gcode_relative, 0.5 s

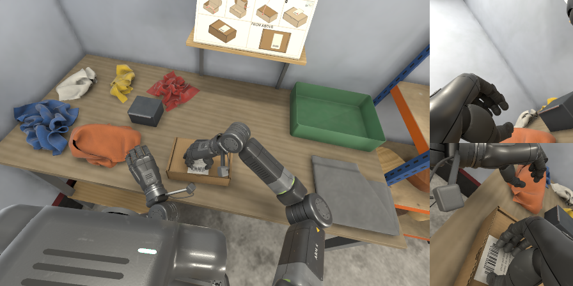R 453 14 87, 1 0 -100, -1 100 0, 40, tips 15 19 124, 21 74 125, 4 74 125, -12 74 122, -27 76 109. L 432 202 137, 67 58 -46, -35 -30 -89, 19, tips 15 -30 124, 21 -64 125, 4 -63 125, -12 -64 121, -28 -66 109. Base. Camera 133 -66 734, 55 6 -83, 19 -98 6

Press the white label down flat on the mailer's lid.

T1 G91 G1 X5.3 Y0.2 Z-0.5 A0.0 B0.0 C0.0 S39.2
T1 M100 (thumb) -0.2 1.3 -0.2
T2 G91 G1 X-0.4 Y-0.1 Z0.2 A0.0 B0.0 C0.0 S19.0
